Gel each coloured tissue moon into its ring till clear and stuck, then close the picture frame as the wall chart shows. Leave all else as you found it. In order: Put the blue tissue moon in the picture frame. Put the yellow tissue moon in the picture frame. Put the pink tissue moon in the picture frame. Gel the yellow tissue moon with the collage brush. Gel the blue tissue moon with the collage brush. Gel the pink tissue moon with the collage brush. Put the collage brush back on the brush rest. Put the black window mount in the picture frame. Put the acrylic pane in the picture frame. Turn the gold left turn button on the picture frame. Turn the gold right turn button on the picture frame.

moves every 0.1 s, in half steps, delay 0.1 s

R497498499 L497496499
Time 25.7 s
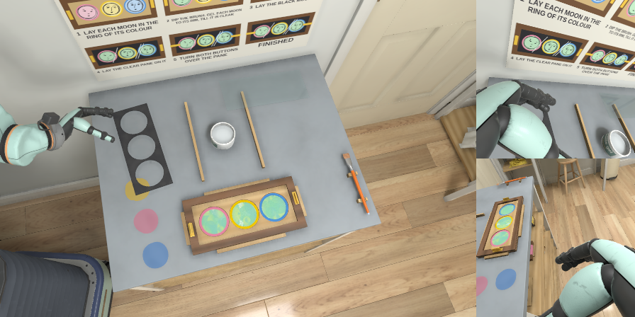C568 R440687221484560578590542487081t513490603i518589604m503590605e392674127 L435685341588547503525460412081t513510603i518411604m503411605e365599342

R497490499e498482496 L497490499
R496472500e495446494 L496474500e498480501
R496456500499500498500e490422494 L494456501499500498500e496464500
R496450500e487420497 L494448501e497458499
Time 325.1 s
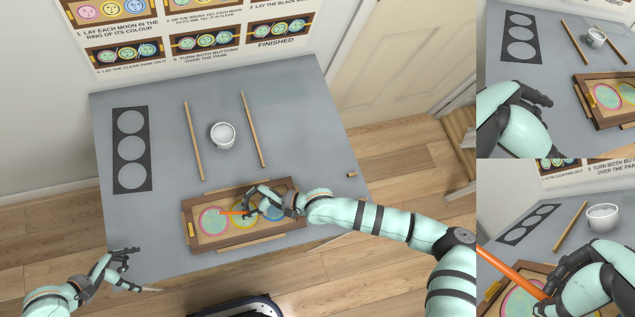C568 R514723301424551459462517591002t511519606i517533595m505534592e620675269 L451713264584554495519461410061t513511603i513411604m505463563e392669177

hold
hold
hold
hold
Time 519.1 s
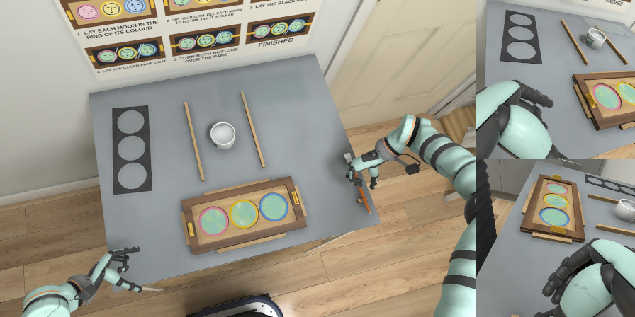C568 R592722317505586449403517519020t512500605i517533595m505533592e618640278 L451713264584554495519461410061t513511603i513411604m505463563e391669177

R502488481488532504500
R502490481488532504500
R502490481487532504500
R502490481487532504500
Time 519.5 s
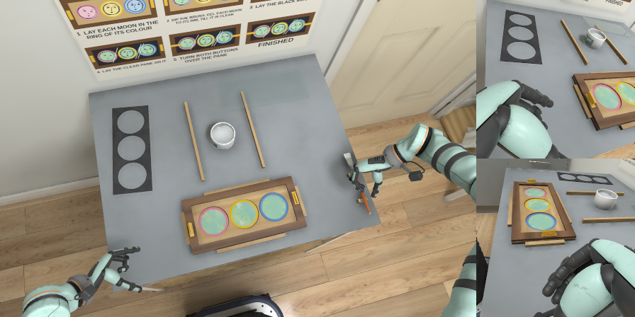C568 R592720313489580441410517540020t512500605i517533595m505533592e624638274 L451713264584554495519461410061t513511603i513411604m505463563e392669177

R502490481486532503500
R501490479486532503500
R501490479488532504500
R502490481488532504500
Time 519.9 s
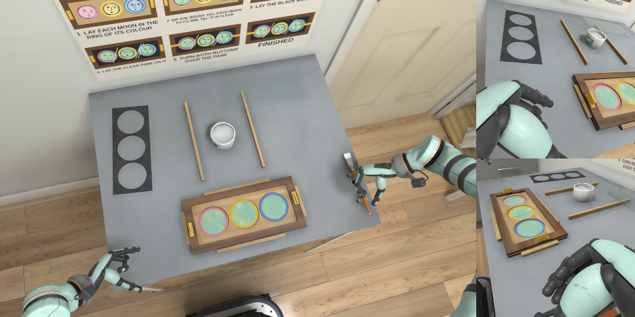C568 R592719309472574438422521559020t512500605i517533595m505533592e630635269 L451713264584554495519461410061t513511603i513411604m505463563e391669177

R502490481487532504500
R503490479487532504500
R503490479488532504500
R501490479487532502500
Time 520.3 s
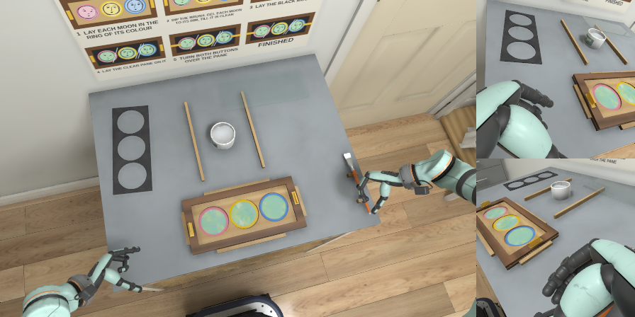C568 R592717305455567441439525575020t512500605i517533595m505533592e635632263 L451713264584554495519461410061t513511603i513411604m505463563e391669177

R501490479486532503500
R501490479487532504500
R501490479488532504500
R503490479488532504500
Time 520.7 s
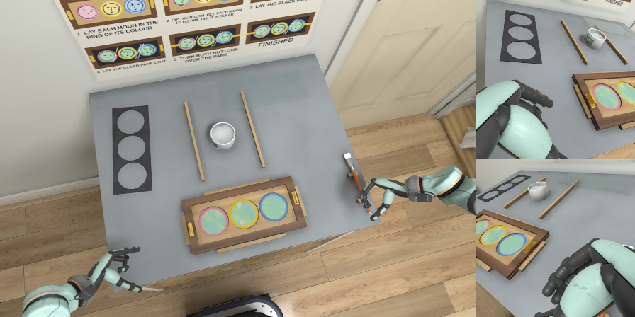C568 R591715301441560446456532584020t512500605i517533595m505533592e639630258 L451713264584554495519461410061t513511603i513411604m505463563e392669177

R501488479488530504500
R500490482490526503500
R499492485492520502500
R500496491494510501500
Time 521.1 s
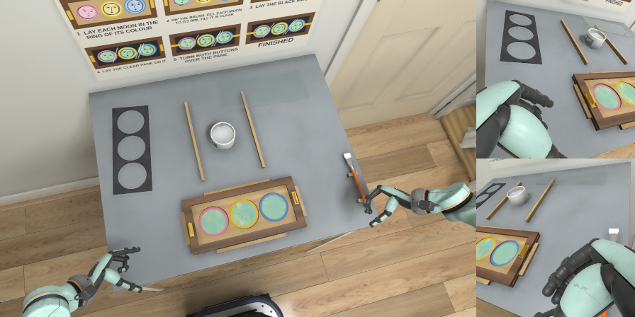C568 R591713297429555456475539589020t512500605i517533595m505533592e643627249 L451713264584554495519461410061t513511603i513411604m505463563e392669177

hold
hold
hold
hold
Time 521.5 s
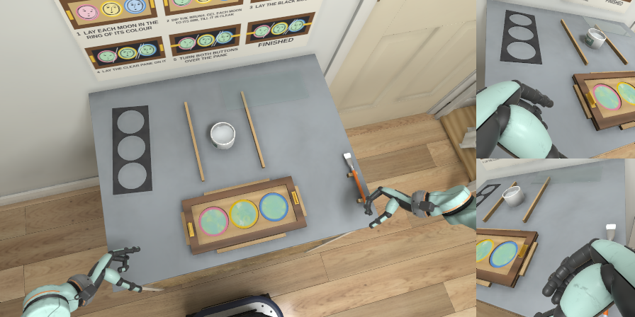C568 R591713297428554456476540589020t512500605i517533595m505533592e643627249 L451713264584554495519461410061t513511603i513411604m505463563e392669177

hold
hold
hold
hold
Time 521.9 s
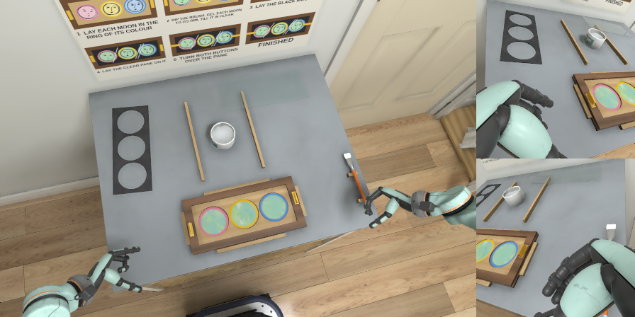C568 R591713297428554456476540589020t512500605i517533595m505533592e643627249 L451713264584554495519461410061t513511603i513411604m505463563e391669177

hold
hold
hold
hold
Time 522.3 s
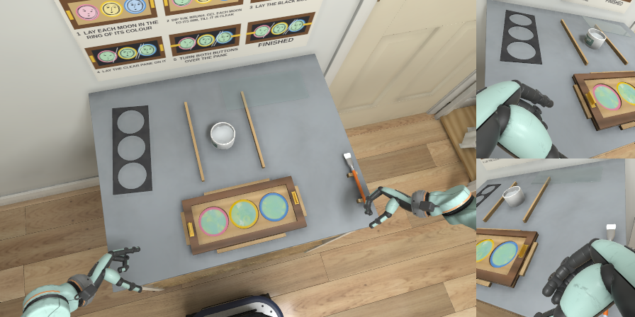C568 R591713297428554456476540589020t512500605i517533595m505533592e643627249 L451713264584554495519461410061t513511603i513411604m505463563e391669177

hold
hold
hold
hold
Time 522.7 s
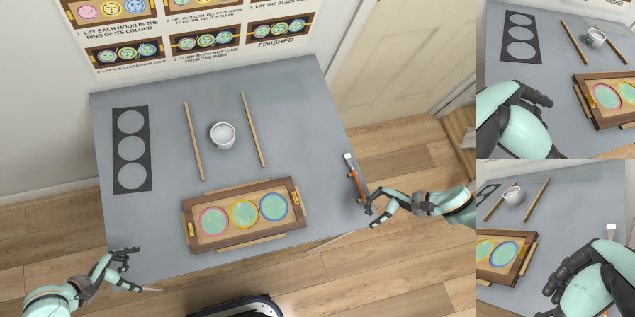C568 R591713297428554456476540589020t512500605i517533595m505533592e643627249 L451713264584554495519461410061t513511603i513411604m505463563e391669177

hold
hold
hold
hold
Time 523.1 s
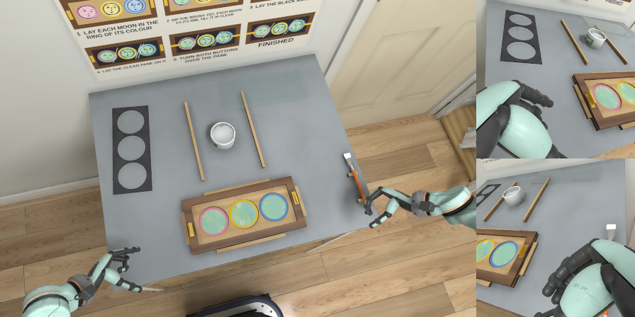C568 R591713297428554456476540589020t512500605i517533595m505533592e643627249 L451713264584554495519461410061t513511603i513411604m505463563e391669177

hold
hold
hold
hold
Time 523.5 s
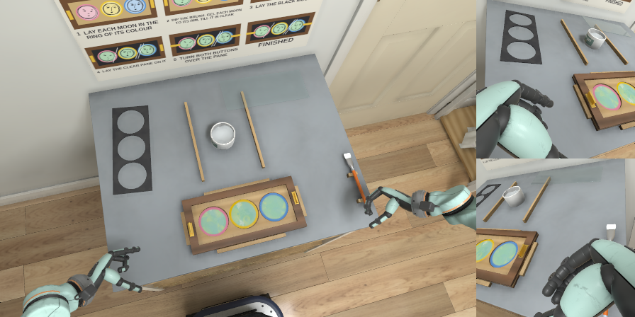C568 R591713297428554456476540589020t512500605i517533595m505533592e643627249 L451713264584554495519461410061t513511603i513411604m505463563e391669177

hold
hold
hold
hold
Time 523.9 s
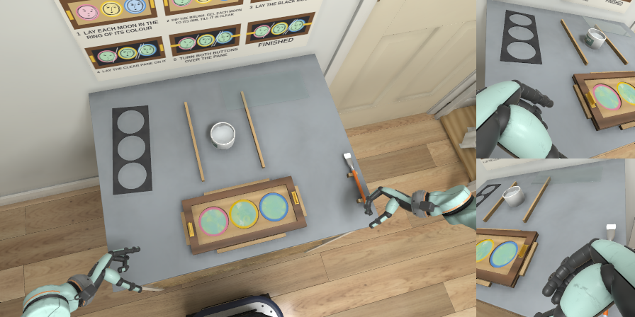C568 R591713297428554456476540589020t512500605i517533595m505533592e643627249 L451713264584554495519461410061t513511603i513411604m505463563e391669177

hold
hold
hold
hold
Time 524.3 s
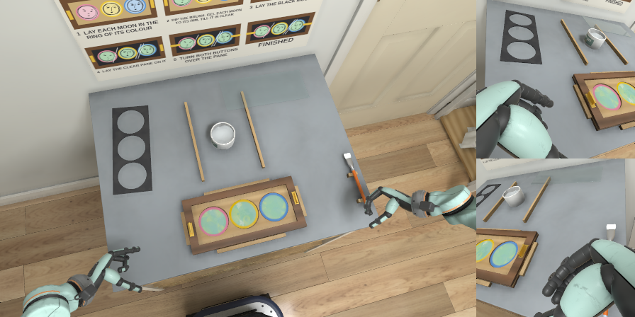C568 R591713297428554456476540589020t512500605i517533595m505533592e643627249 L451713264584554495519461410061t513511603i513411604m505463563e391669177

hold
hold
hold
hold
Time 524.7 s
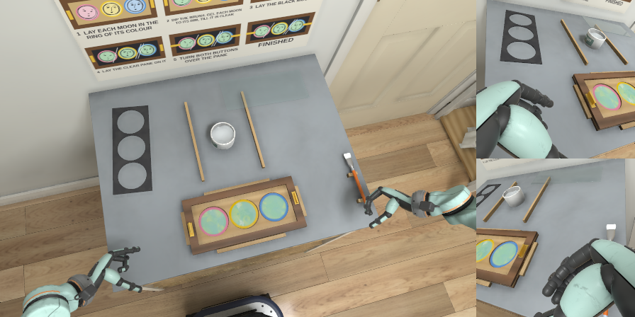C568 R591713297428554456476540589020t512500605i517533595m505533592e643627249 L451713264584554495519461410061t513511603i513411604m505463563e391669177

B502501500
B511506500
B523513501
B528515501
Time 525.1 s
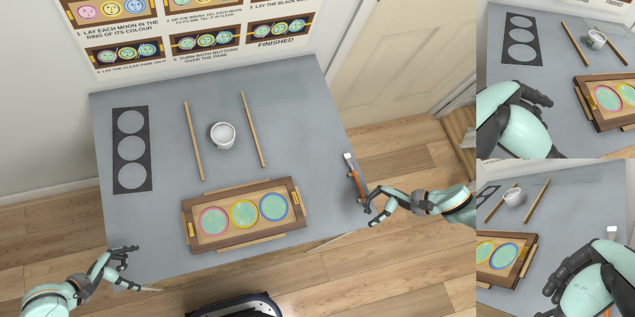C568 R588713300428554457476539589020t512500605i517533595m505533592e639627254 L449712267584555495520462410061t513511603i513411604m505463563e388670181

B522512501
B510506500
hold
hold
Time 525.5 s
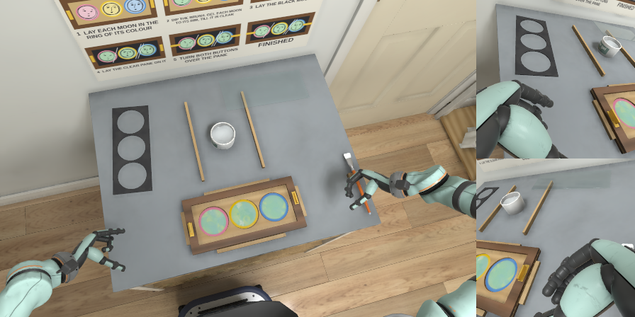C568 R581713307428554456476540588020t512500605i517533595m505533592e635627258 L442714274584554495519461410061t513511603i513411604m505463563e383669185

hold
R496500504500500500500
hold
hold
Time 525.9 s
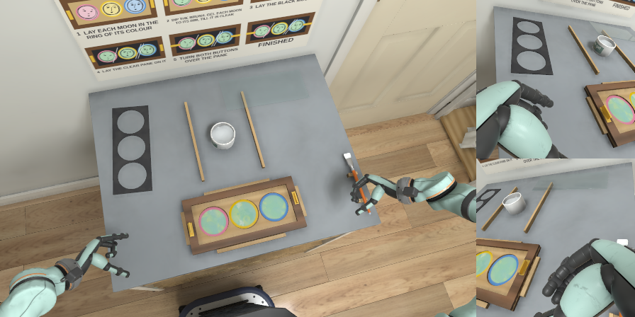C568 R582713306428554456476540589020t512500605i517533595m505533592e635627258 L443714273584554495519461410061t513511603i513411604m505463563e383670186

R501496497
hold
hold
hold
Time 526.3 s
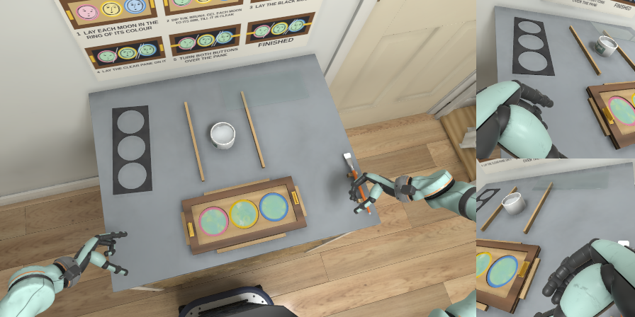C568 R583713306428554457476539589020t512500605i517533595m505533592e635627258 L443713273584554495519461410061t513511603i513411604m505463563e383669186

hold
hold
hold
hold
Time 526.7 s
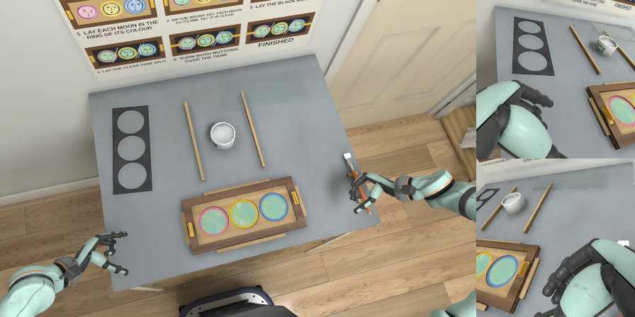C568 R582713306428554457476540589020t512500605i517533595m505533592e635627258 L443714273584554495519461410061t513511603i513411604m505463563e383669186

hold
hold
hold
hold
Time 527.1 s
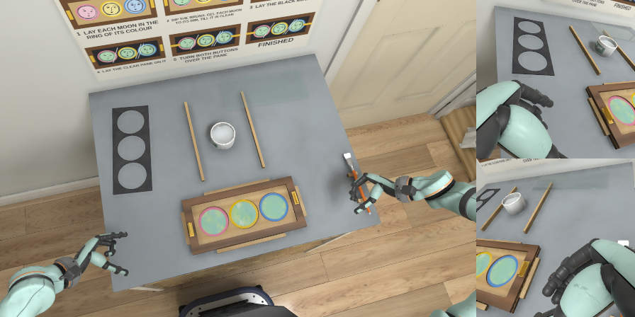C568 R583713306428554457476539589020t512500605i517533595m505533592e635627258 L443713273584554495519461410061t513511603i513411604m505463563e383669186

hold
hold
hold
hold
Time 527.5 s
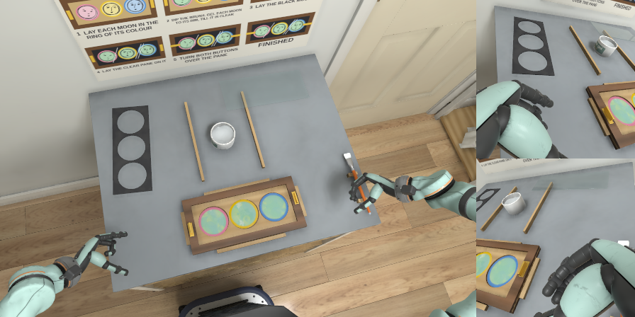C568 R583713306428554457476539589020t512500605i517533595m505533592e635627258 L443713273584554495519461410061t513511603i513411604m505463563e383669186

hold
hold
hold
hold
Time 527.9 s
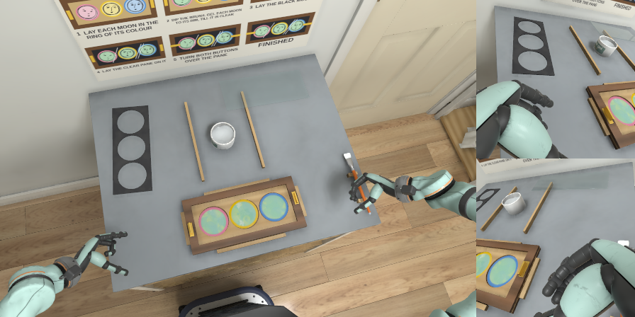C568 R583713306428554457476539589020t512500605i517533595m505533592e635627258 L443713273584554495519461410061t513511603i513411604m505463563e383669186

hold
hold
hold
hold
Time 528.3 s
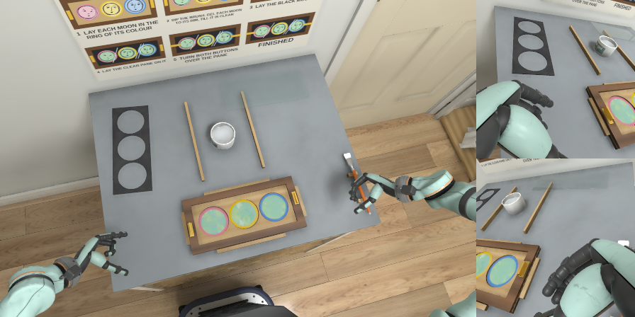C568 R583713306428554457476539589020t512500605i517533595m505533592e635627258 L443713273584554495519461410061t513511603i513411604m505463563e383669186

hold
hold
hold
hold
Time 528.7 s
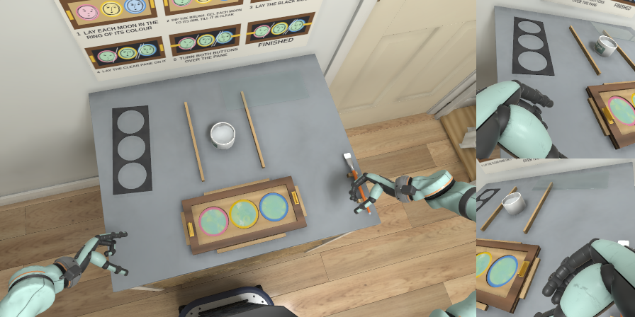C568 R583713306428554457476539589020t512500605i517533595m505533592e635627258 L443713273584554495519461410061t513511603i513411604m505463563e383669186

hold
hold
hold
hold
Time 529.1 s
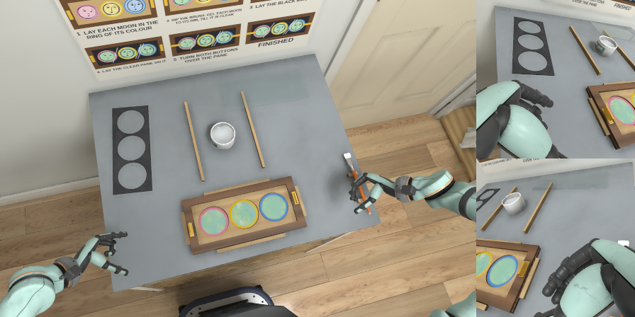C568 R583713306428554457476539589020t512500605i517533595m505533592e635627258 L443713273584554495519461410061t513511603i513411604m505463563e383669186

hold
hold
hold
hold
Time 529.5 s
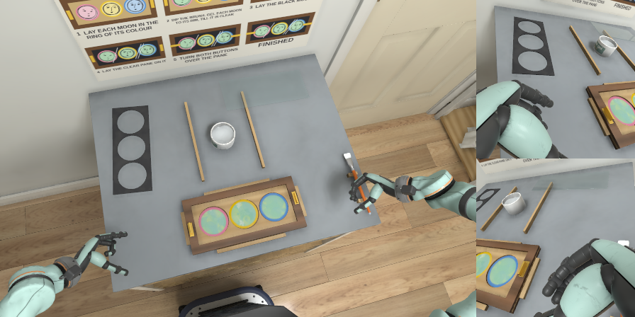C568 R583713306428554457476539589020t512500605i517533595m505533592e635627258 L443713273584554495519461410061t513511603i513411604m505463563e383669186

hold
hold
hold
hold
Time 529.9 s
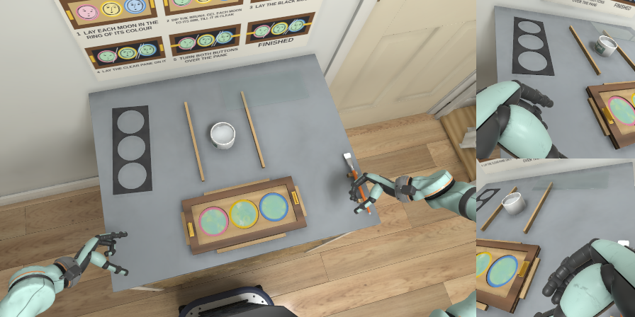C568 R583713306428554457476539589020t512500605i517533595m505533592e635627258 L443713273584554495519461410061t513511603i513411604m505463563e383669186

hold
hold
Lt500504499i500495498m500498508
Lt499511494i502487493m498483526
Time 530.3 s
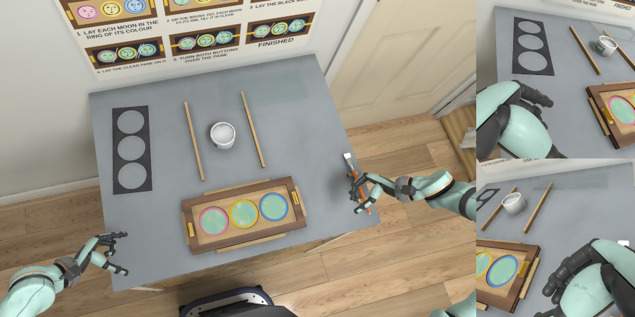C568 R583713306428554457476539589020t512500605i517533595m505533592e635627258 L443713273584554495519461410063t513512603i513410603m505463565e383669186

Lt499516490i504486491m498451533
Lt499515489i504486489m499432518
Lt501510492i503490491m500447503
Li501493494
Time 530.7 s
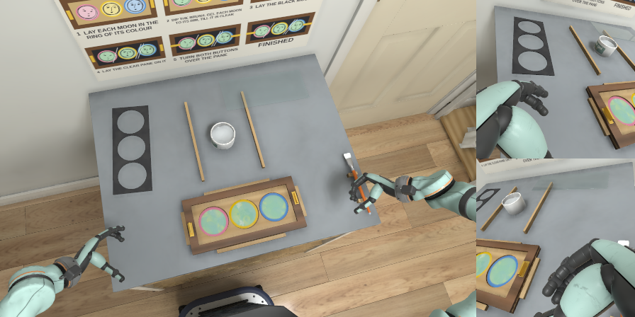C568 R583713306428554457476539589020t512500605i517533595m505533592e635627258 L443713273584554495519461410081t512529592i517393592m503401596e383669186

Lt501502497m500489495
hold
L501498506501500502500
L503502523503504510500
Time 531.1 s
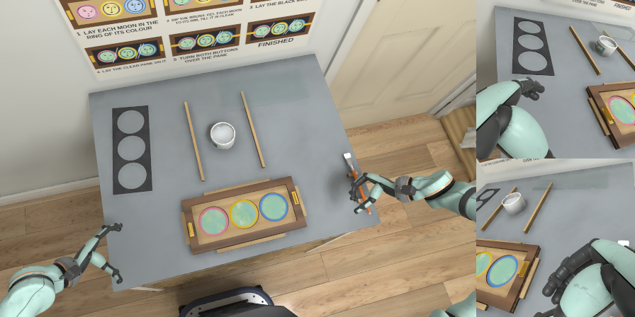C568 R583713306428554457476539589020t512500605i517533595m505533592e635627258 L443713274584555495520462410081t513531589i518390590m503390591e383670186

L505506542504506518500
L507510559506508526500
L509512572509510531500
L511514575510510533500
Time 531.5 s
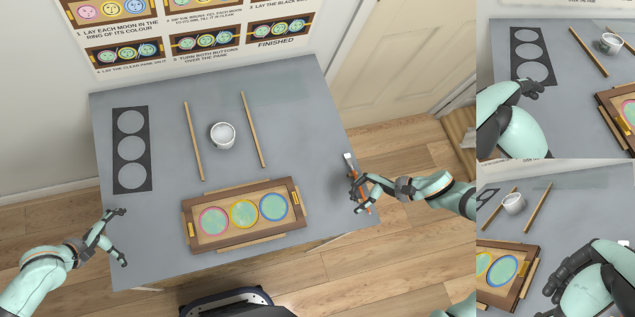C568 R582713306428554457476539589020t512500605i517533595m505533592e635627258 L444717286572569492520469407081t513531589i518390590m503390591e385675200

L511514575510510533500
L510512573510510533500
L510512573510510533500
L510514573510510533500
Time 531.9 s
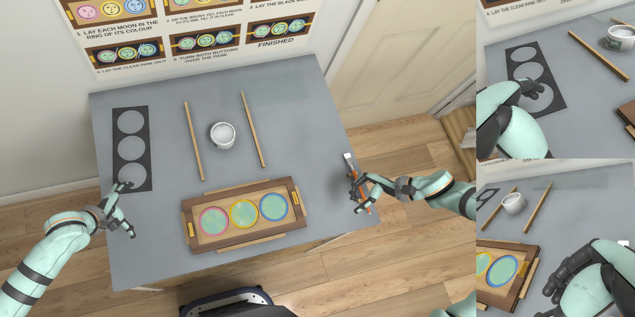C568 R583713306428554457476539589020t512500605i517533595m505533592e635627258 L446721304552585492518480404081t513531589i518390590m503390591e391679218

L511516575510510533500
L511516575510510533500
L510514573510510533500
L510514573510510533500
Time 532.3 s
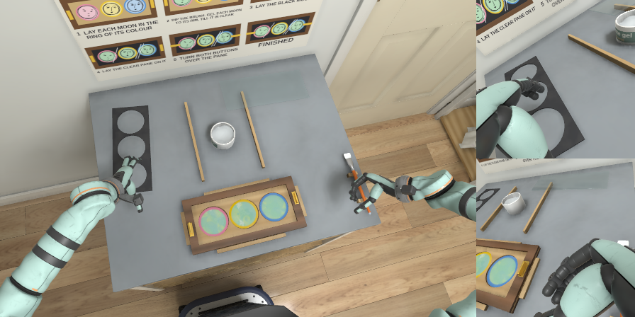C568 R583713306428554457476539589020t512500605i517533595m505533592e635627258 L448725321529595494513490401081t513531589i518390590m503390591e401680235

L510516573510510533500
L511516571512510532500
L509514563510508529500
L505510547508506521500
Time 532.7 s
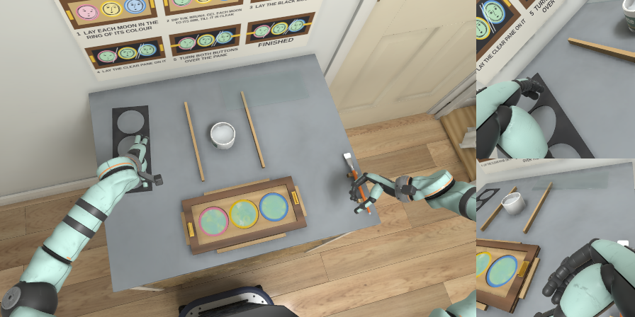C568 R583713306428554457476539589020t512500605i517533595m505533592e635627258 L449730337506600499507499400081t513531589i518390590m503390591e414679248

L503506528504504513500
L500502509504502507500
hold
hold
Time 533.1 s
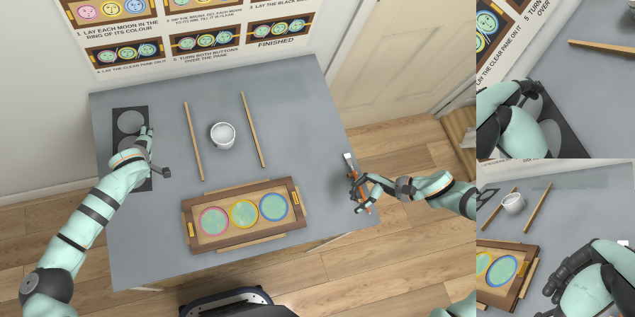C568 R583713306428554457476539589020t512500605i517533595m505533592e635627258 L450731341499600502505502400081t513531589i518390590m503390591e417679251

hold
hold
hold
L497498499
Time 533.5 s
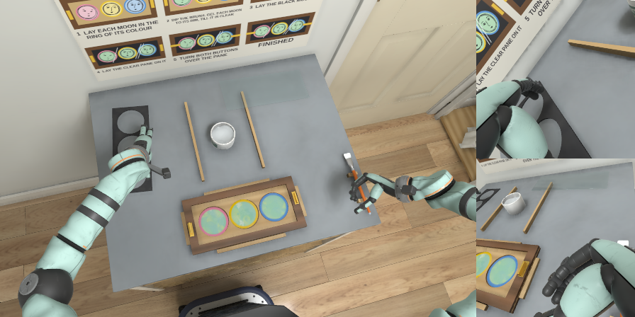C568 R583713306428554457476539589020t512500605i517533595m505533592e635627258 L450731341499600502505502400081t513531589i518390590m503390591e417679251

hold
hold
L506508508
L513522518
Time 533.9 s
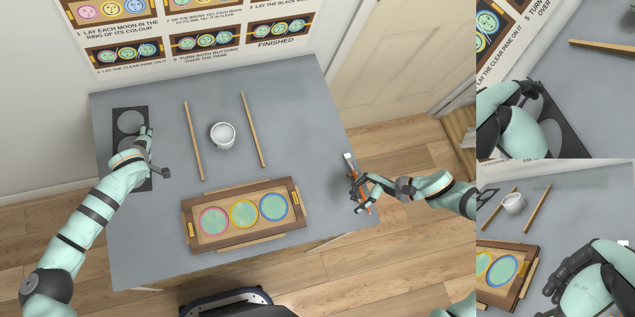C568 R583713306428554457476539589020t512500605i517533595m505533592e635627258 L449731342500600502505502400081t513531589i518390590m503390591e417679251

L516530519
L514534515
L506532508
L496526500
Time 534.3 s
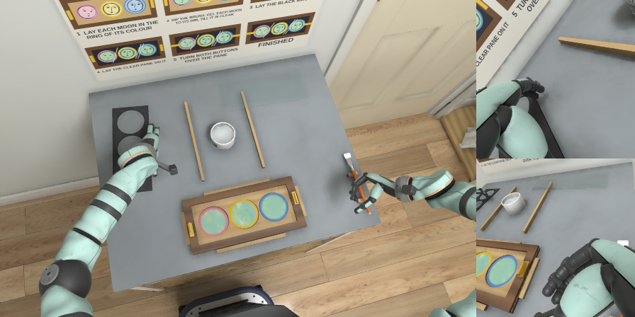C568 R583714306428554457476539589020t512500605i517533595m505533592e635627258 L453739346500600501505501400081t513531589i518390590m503390591e425681254

L485514496
L475502495500498500500
L465498493500494500500
L460498491500492500500
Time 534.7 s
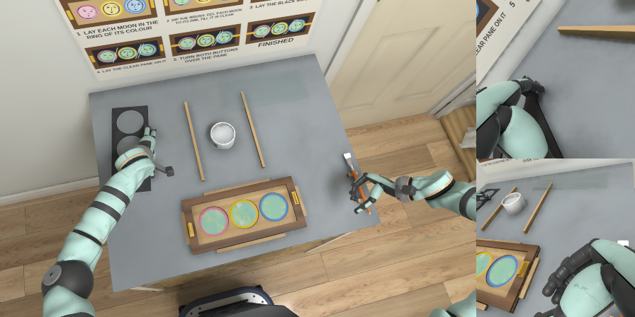C568 R583713306428554457476539589020t512500605i517533595m505533592e635627258 L449742346500600501506501400081t513531589i518390590m503390591e426682254

L458496492500492500500
L455496491500492500500
L455498491502494499500
L455498491502494499500
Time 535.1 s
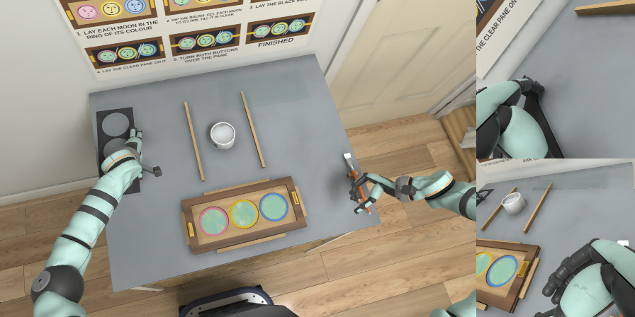C568 R583713306428554457476539589020t512500605i517533595m505533592e635627258 L438742344500600502512502401081t513531589i518390590m503390591e420682251

L462496492500492500500
L470496493500494500500
L482498495
L494496496500498500500
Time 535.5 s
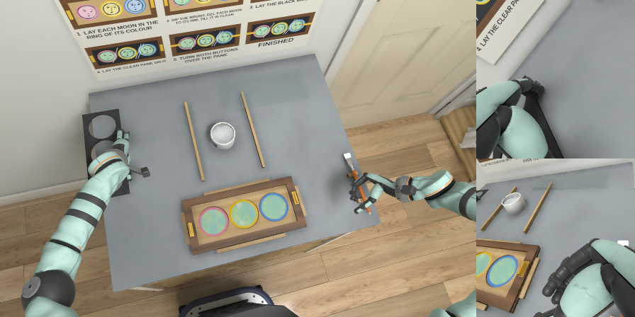C568 R583713306428554457476539589020t512500605i517533595m505533592e635627258 L432742343500600502516502401081t513531589i518390590m503390591e418682249

L501484497
L504474498
L504464500
L504458498
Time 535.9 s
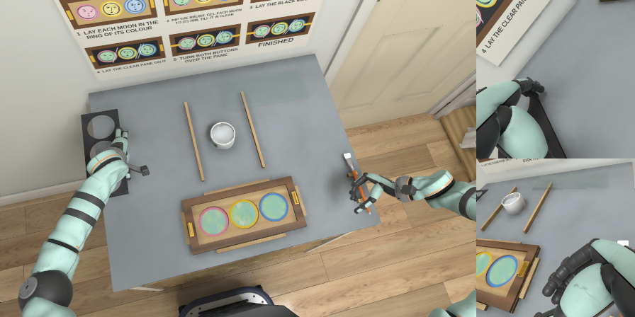C568 R583713306428554457476539589020t512500605i517533595m505533592e635627258 L432737344500600502517502401081t513531589i518390590m503390591e416680249

L504464498
L502474499
hold
L501494497
